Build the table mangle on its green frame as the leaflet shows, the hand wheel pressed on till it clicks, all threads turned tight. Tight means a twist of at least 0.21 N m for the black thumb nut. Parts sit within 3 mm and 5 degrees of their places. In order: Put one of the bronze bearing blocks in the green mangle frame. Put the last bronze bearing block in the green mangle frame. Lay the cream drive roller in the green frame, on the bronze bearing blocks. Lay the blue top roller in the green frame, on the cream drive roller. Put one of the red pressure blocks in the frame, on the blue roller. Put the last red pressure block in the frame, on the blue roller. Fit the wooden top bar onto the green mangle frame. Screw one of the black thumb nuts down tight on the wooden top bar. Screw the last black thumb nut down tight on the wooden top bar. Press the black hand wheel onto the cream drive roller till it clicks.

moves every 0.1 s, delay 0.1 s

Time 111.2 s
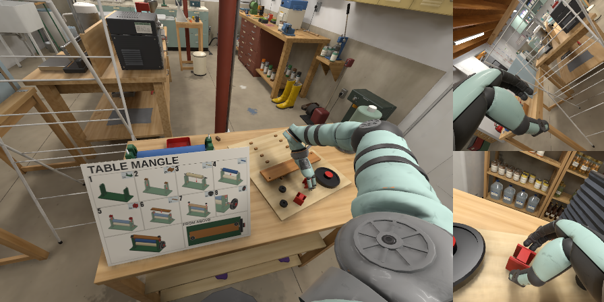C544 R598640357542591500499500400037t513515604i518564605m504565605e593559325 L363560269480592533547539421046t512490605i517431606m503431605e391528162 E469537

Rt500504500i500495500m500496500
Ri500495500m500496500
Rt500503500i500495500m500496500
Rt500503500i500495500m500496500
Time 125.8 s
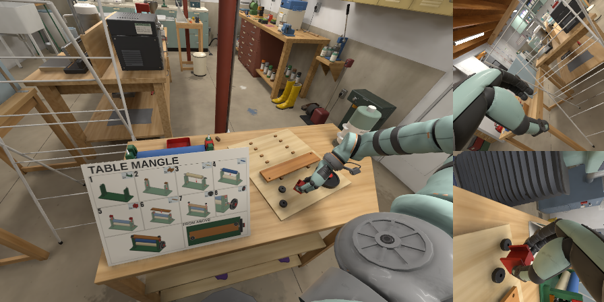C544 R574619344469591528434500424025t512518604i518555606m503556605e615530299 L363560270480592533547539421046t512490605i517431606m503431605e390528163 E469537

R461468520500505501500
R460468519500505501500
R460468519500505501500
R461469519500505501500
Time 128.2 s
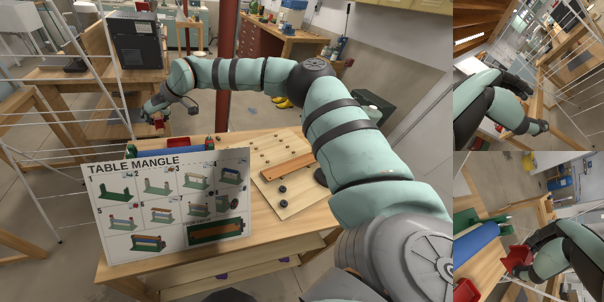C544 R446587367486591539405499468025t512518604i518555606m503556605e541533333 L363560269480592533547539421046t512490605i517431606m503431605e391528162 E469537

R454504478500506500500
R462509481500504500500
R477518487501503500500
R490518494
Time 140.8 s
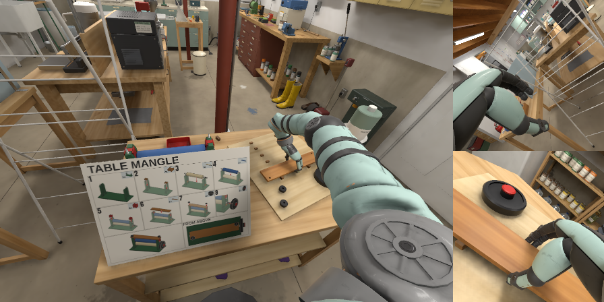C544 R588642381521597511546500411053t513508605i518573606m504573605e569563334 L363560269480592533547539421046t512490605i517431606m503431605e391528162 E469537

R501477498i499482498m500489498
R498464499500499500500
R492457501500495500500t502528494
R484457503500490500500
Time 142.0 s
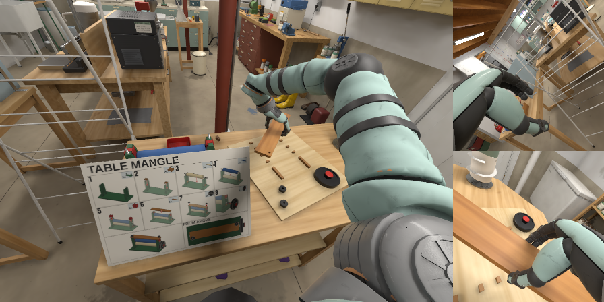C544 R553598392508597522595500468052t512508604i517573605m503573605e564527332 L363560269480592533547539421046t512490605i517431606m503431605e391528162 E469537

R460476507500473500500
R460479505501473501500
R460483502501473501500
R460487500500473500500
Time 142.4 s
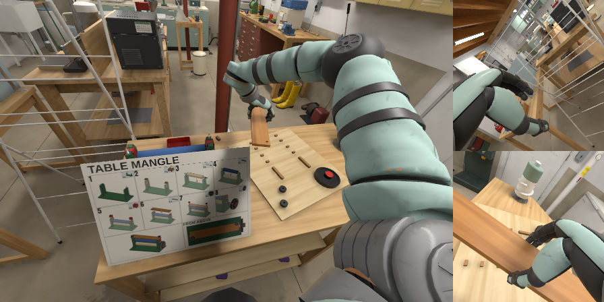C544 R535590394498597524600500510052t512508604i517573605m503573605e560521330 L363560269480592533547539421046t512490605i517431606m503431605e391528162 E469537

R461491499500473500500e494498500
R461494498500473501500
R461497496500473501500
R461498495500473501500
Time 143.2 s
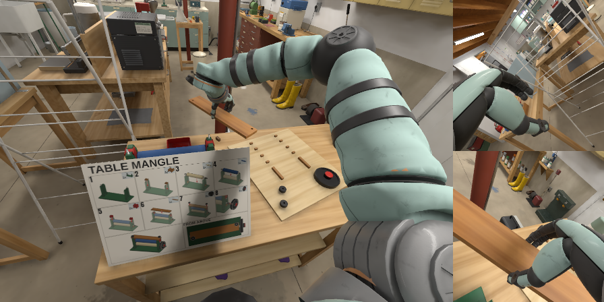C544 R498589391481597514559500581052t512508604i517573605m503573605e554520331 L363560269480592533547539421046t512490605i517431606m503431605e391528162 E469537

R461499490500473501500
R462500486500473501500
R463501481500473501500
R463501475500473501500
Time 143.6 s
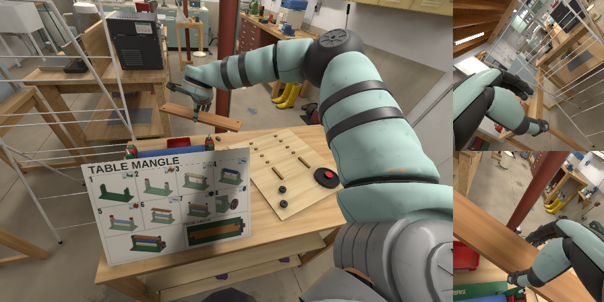C544 R482589385477597506526500597052t512508604i517573605m503573605e551522331 L363560269480592533547539421046t512490605i517431606m503431605e391528162 E469537

R464502470500473501500
R467503469500474501500
R470503471499477501500
R478508477499483501500
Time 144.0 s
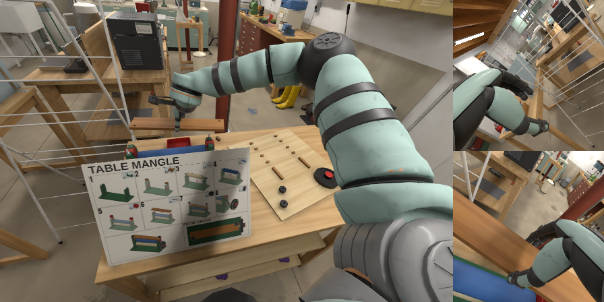C544 R465591371477597496484500599052t512508604i517573605m503573605e549523332 L363560269480592533547539421046t512490605i517431606m503431605e391528162 E469537

R486516485500489501500
R494516492500494501500
R499507497
R502501499499500500500
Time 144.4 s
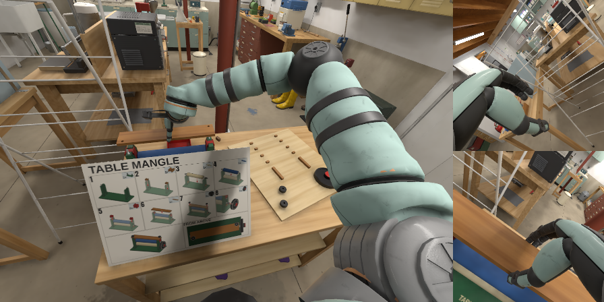C544 R462597368476597495476500597052t512508604i517573605m503573605e547527332 L363560269480592533547539421046t512490605i517431606m503431605e391528162 E469537

R502498499
hold
R502502499
R504509499500500501500
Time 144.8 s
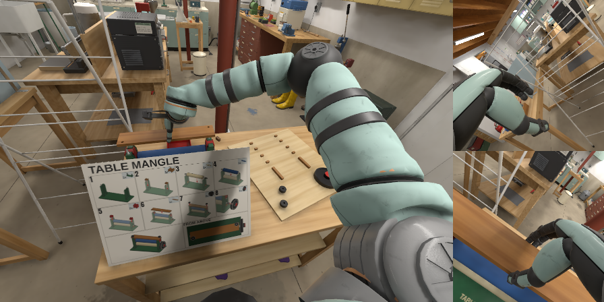C544 R462598368477597494476500597052t512508604i517573605m503573605e547527333 L363560269480592533547539421046t512490605i517431606m503431605e391528162 E469537

R504511499
R503509500
R502506500
R501503499
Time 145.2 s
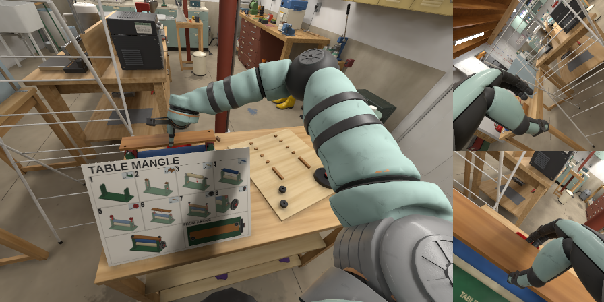C544 R463602368476597494476500597052t512508604i517573605m503573605e547530333 L363560269480592533547539421046t512490605i517431606m503431605e391528162 E469537

R501503499
R502503499
R502504499
R502505500
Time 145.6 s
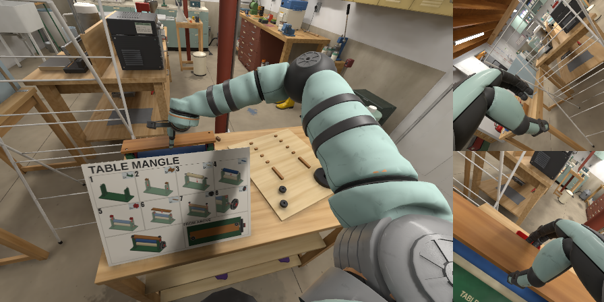C544 R463605368476597494476500597052t512508604i517573605m503573605e546531334 L363560269480592533547539421046t512490605i517431606m503431605e391528162 E469537

R501505500
R501505499
R501504499
hold
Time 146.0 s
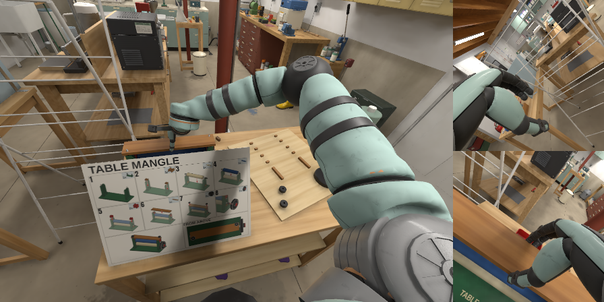C544 R463608368476597494476500597052t512508604i517573605m503573605e546533334 L363560269480592533547539421046t512490605i517431606m503431605e391528162 E469537

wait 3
R502498499
R503499499
hold
hold
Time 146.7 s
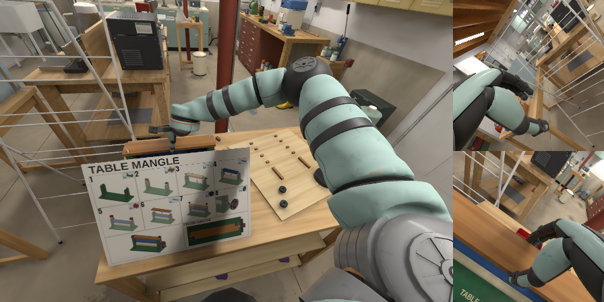C544 R463608368476597494476500597055t512506604i517574605m503574605e546533334 L363560269480592533547539421046t512490605i517431606m503431605e391528162 E469537

Rt501521497i500486499m500492499
Rt500507500i500495500m500497500
Rt500499500i500501500m500501500
Rt500499500i500501500m500501500
Rt500499500i500502500m500502500
Rt500498500i500502500m500502500
Rt500493500i500505500m500505500
Rt500489500i500510500m500510500
Rt500491500i500508500m500507500
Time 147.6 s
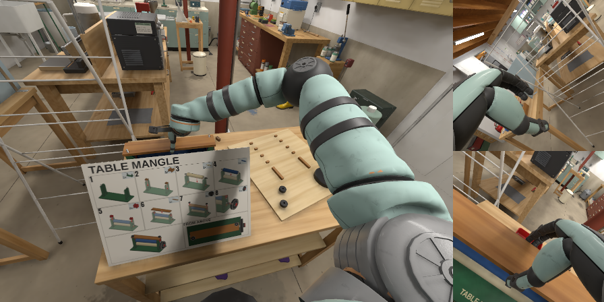C544 R463608368476597494476500597068t512500605i517581606m503580605e546533334 L363560269480592533547539421046t512490605i517431606m503431605e391528162 E469537

Ri500503500m500503500
Rt501499500i500498500m500499500
Rt501501500
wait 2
R502496500
R503486500
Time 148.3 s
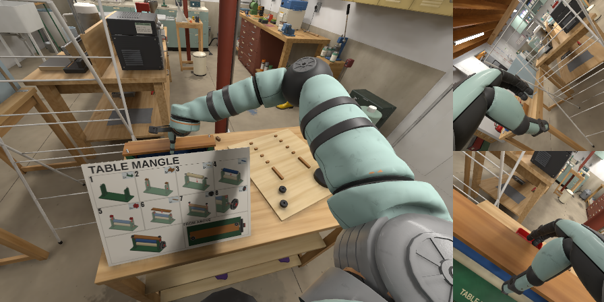C544 R463607368476597494476500597074t513496605i517583606m503583605e546533334 L363560269480592533547539421046t512490605i517431606m503431605e391528162 E469537

R506474500
R513466498
R520463496
R527462495
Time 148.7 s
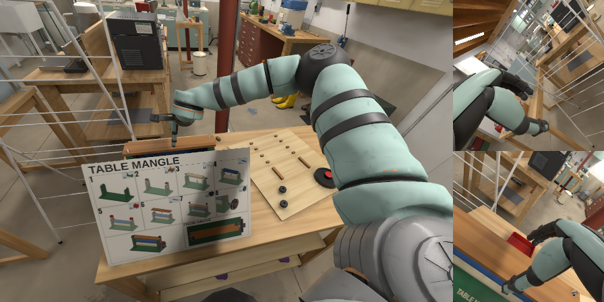C544 R470592367476597494476500597074t513496605i517583606m503583605e553525332 L363560269480592533547539421046t512490605i517431606m503431605e391528162 E469537

R532463495
R534464495
R534464494
R534464494e533484484
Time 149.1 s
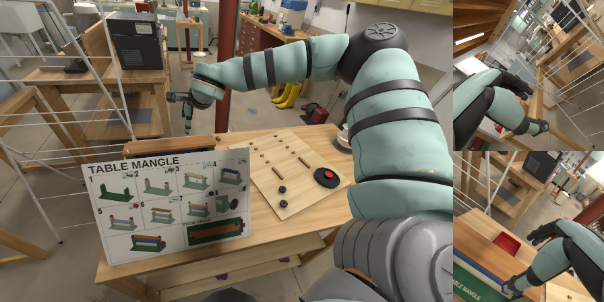C544 R482579365475597494476500597074t513496605i517583606m503583605e569517327 L363560269480592533547539421046t512490605i517431606m503431605e391528162 E469537

R534464494
R533464494
R532466494
R527472495
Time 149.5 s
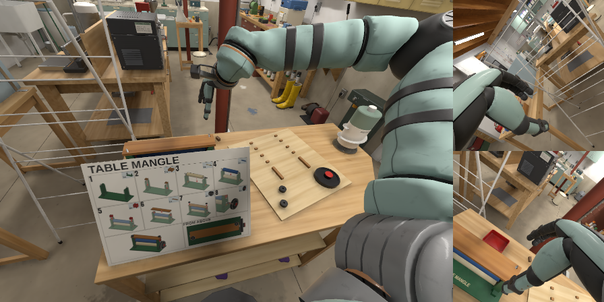C544 R496563362475597494476500597074t513496605i517583606m503583605e584513319 L363560269480592533547539421046t512490605i517431606m503431605e391528162 E469537

R520478497
R511487498
hold
hold
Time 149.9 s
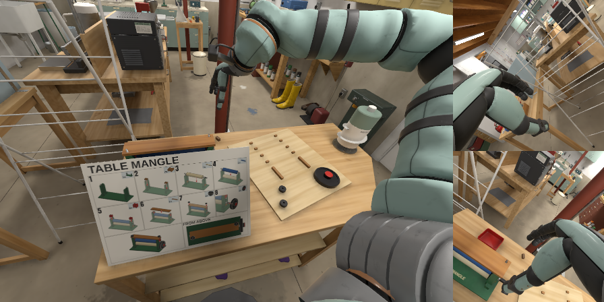C544 R501558362476597494476500597074t513496605i517583606m503583605e589513317 L363560270480592533547539421046t512490605i517431606m503431605e391528163 E469537

hold
hold
Rt500499500i500501500m500495499
Rt500497500i498503500m500476493
Rt500495499i497505499m501459476
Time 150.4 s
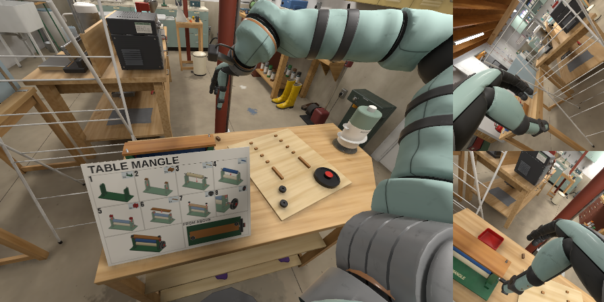C544 R501558362476597494476500597073t513496605i517583606m503580605e589513317 L363560269480592533547539421046t512490605i517431606m503431605e391528162 E469537

Rt500495499i496505499m502462462
Rt500496499m502478466
Rm501493483
Rm500498494
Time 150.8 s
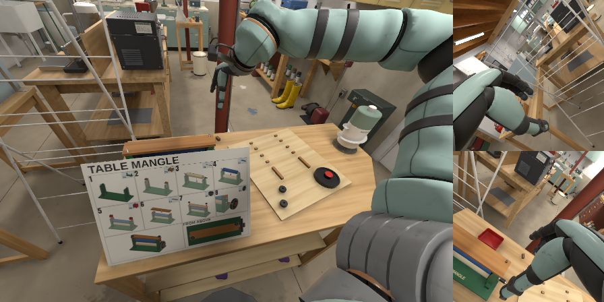C544 R501558362476597494476500597060t513490603i513588604m505538567e589513317 L363560269480592533547539421046t512490605i517431606m503431605e391528162 E469537

Rm500499496
hold
R500499498499500501500m500500498
R497502495497500502500
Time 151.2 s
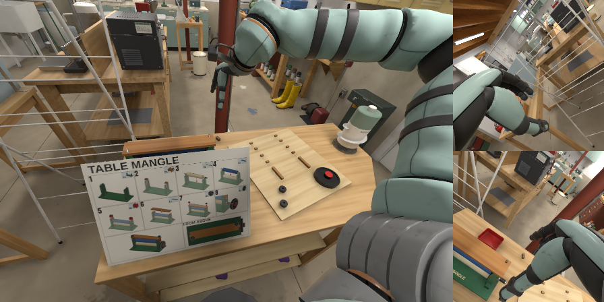C544 R501558361475597493476501597060t513490603i513587604m505536563e589513317 L363560269480592533547539421046t512490605i517431606m503431605e391528162 E469537

R492505491493500505500
R487508486488500508500
R483510481484501510500
R479510477480503513500
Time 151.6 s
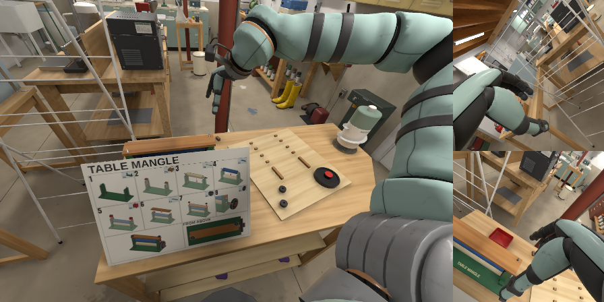C544 R495562355465591478476515596060t513490603i513587604m505536563e587514319 L363560269480592533547539421046t512490605i517431606m503431605e391528162 E469537

R476510473475504515500e495515511
R473507471470505517500e495520513
R472503470466507520500e495521512
R472498471461510521500e497523511
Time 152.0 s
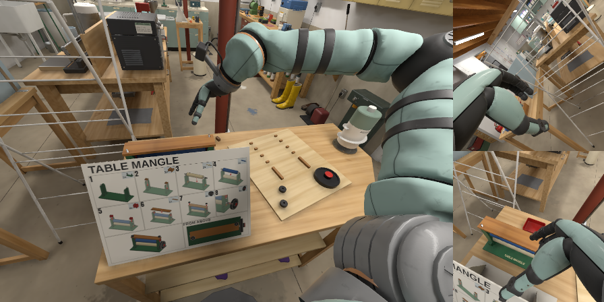C544 R484564344445568451476544587060t513490603i513587604m505536563e585522323 L363560270480592533547539421046t512490605i517431606m503431605e391528163 E469537

R473493474456513521500e497528512
R475487482452516521500e498530511
R479482492448519521500e501534510
R485481504444522520500e503539507
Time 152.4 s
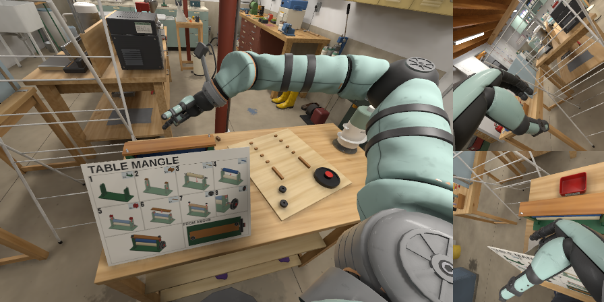C544 R470558334418497443470586540060t513490603i513587604m505536563e584534328 L363560269480592533547539421046t512490605i517431606m503431605e391528162 E469537

R492483518440524519500
R501489532437526518500
R512499545434527517500
R522512553432528516500
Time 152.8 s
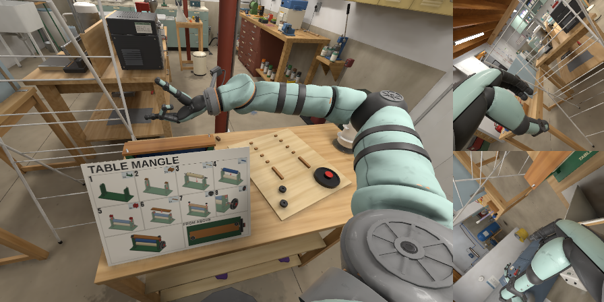C544 R468551346413450497452585479060t513489603i513587604m505536563e588551328 L363560269480592533547539421046t512490605i517431606m503431605e391528162 E469537

R533526557431528514500
R543541554430527513500
R551553547430527513500
R558562536432526513500
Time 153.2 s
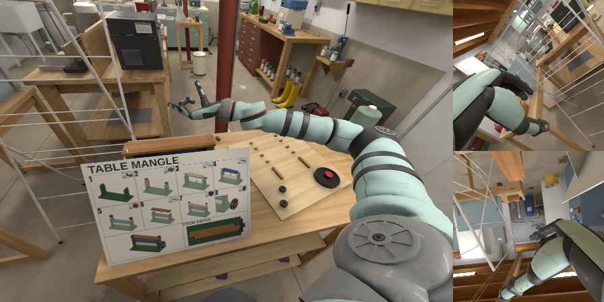C544 R484566372438476575421525444060t513489603i513587604m505536563e597568320 L363560269480592533547539421046t512490605i517431606m503431605e391528162 E469537

R562566522434525514500e525533469
R563565509436524514500e525531466
R562562496439522514500e524525465
R561555486444521513500e524519463
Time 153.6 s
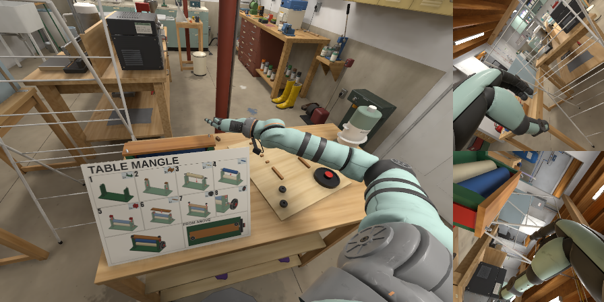C544 R511598381466550579408465483060t513489603i513587604m505536563e609579306 L363560270480592533547539421046t512490605i517431606m503431605e391528162 E469537

R561547478450520510500e524512462
R561539473457516505500e523505464
R560532470465512499500e521499467
R557525468473507493500e519493471
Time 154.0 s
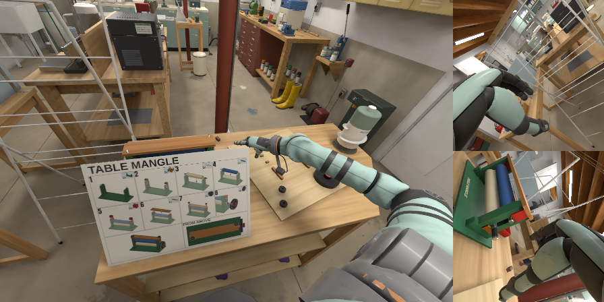C544 R541621367475592531416464540060t513489603i513587604m505536563e619582290 L363560270480592533547539421046t512490605i517431606m503431605e391528163 E469537

R553518469479502489500e516489476
R547513472484499488500e513488482
R539509477489498488500e510489486
R532505481492497489500e507490490
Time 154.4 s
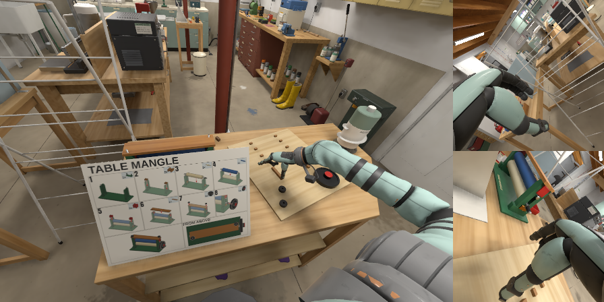C544 R562627355490599507412488546060t513489603i513587604m505536563e625578281 L363560270480592533547539421046t512490605i517431606m503431605e390528163 E469537

R525502485494497491500e505492493
R517501490496498494500e503494497
R509500494498498496500e502496499
R504498498499499498500
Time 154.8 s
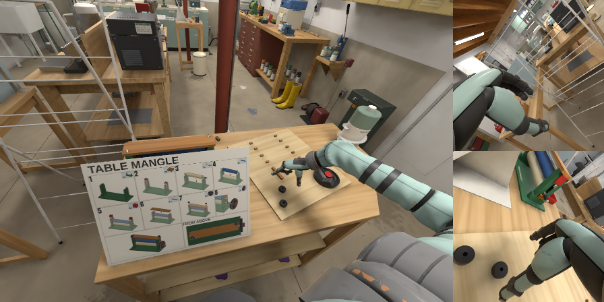C544 R570629350499600501410499544060t513489603i513587604m505536563e626575278 L363560270480592533547539421046t512490605i517431606m503431605e390528163 E469537

R501498499
hold
R500499499
hold
hold
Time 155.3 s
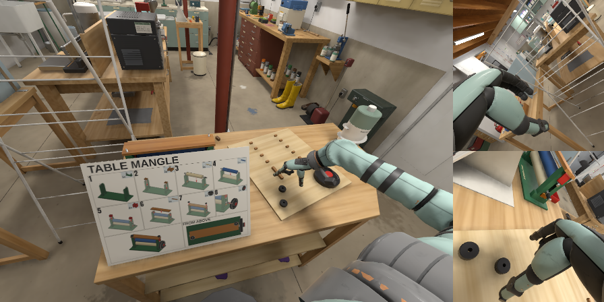C544 R570628350500600500410500543060t513489603i513587604m505536563e626575279 L363560270480592533547539421046t512490605i517431606m503431605e390528163 E469537

hold
R499499499
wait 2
Ri500499500
R501502499t500506501i500494501
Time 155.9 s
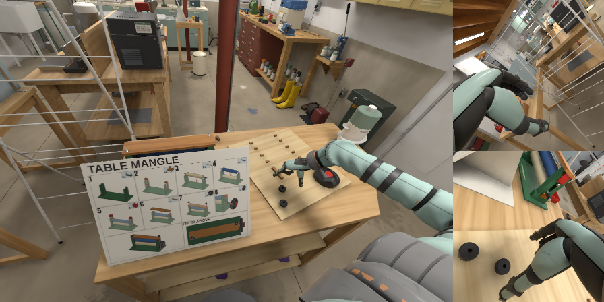C544 R570629350500600500410500543059t513490603i513585605m505536563e626575279 L363560270480592533547539421046t512490605i517431606m503431605e390528163 E469537

R501506499t500511501i500489500
R500508500t500512501i500490500
R500509500t500513500
R500510499t500512500i500493499
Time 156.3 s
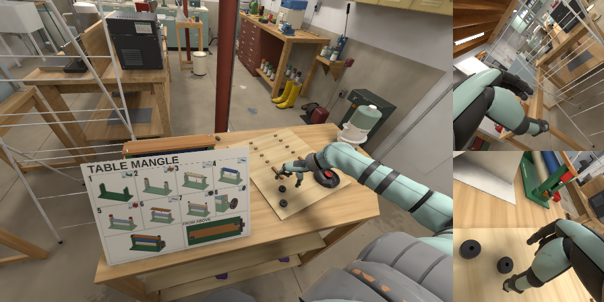C544 R570633350500600500410500543040t513502605i513574606m505536563e626577279 L363560270480592533547539421046t512490605i517431606m503431605e390528163 E469537

R501509499t500504500i500497500
R501508499t500512499i500487499m500500498
R500507499t500503500i500497500m500501500
R500506499t500507499i500492499m500500499
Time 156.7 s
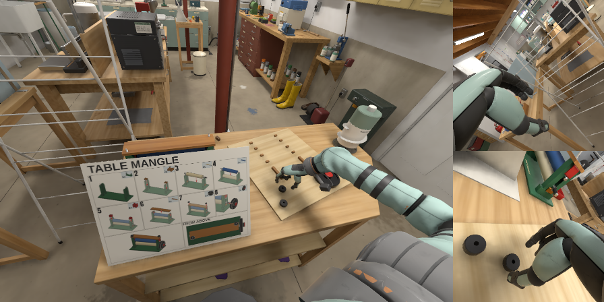C544 R570637350500600500410500543025t513513604i513564605m505537562e625580278 L363560270480592533547539421046t512490605i517431606m503431605e390528163 E469537

R501505499t500499500i500503500m500500501
R501505499
R500504499
R500504500
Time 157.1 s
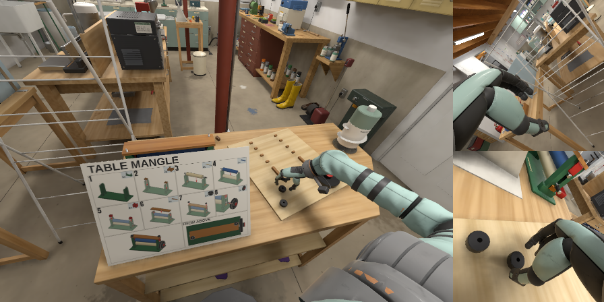C544 R570640350500600500410500543026t513513604i513567605m505537562e624582278 L363560270480592533547539421046t512490605i517431606m503431605e390528163 E469537

R500504500t500499500
R500503499
R501503499
R501504499
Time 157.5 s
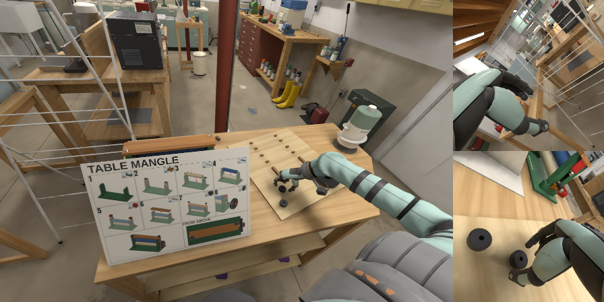C544 R570642350500600500410500543027t513512604i513567605m505537563e623583278 L363560270480592533547539421046t512490605i517431606m503431605e390528163 E469537

R500504499
hold
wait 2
Rt500505500i500495500
hold
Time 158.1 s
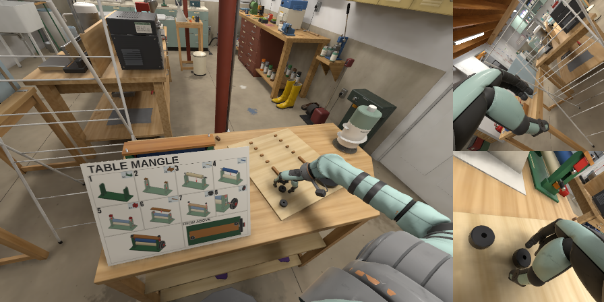C544 R570643350500600500410500543025t513514604i513565605m505537563e623584278 L363560270480592533547539421046t512490605i517431606m503431605e391528163 E469537

Rt500505500
Rt500504500i500496500
Rt500504500i500496500
Ri500496500
Rt500504500i500496500
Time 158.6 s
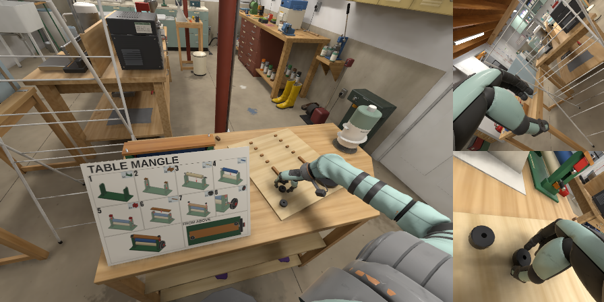C544 R570643350500600500410500543017t513519604i513560605m505537563e623584278 L363560270480592533547539421046t512490605i517431606m503431605e390528163 E469537

Ri500496500
Rt500504500i500496500
Rt500502499i500497499
Rt500506498i500494498m500500498
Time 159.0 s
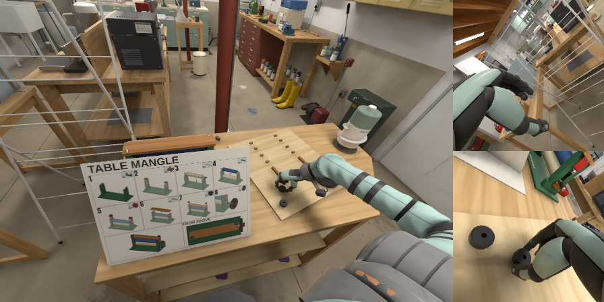C544 R570643350500600500410500543014t513520605i513558606m505537563e623584278 L363560270480592533547539421046t512490605i517431606m503431605e390528163 E469537

Rt501510497i501490497m500500497
R500491499
R499477500m500500497
R494466502t500509498m500500497
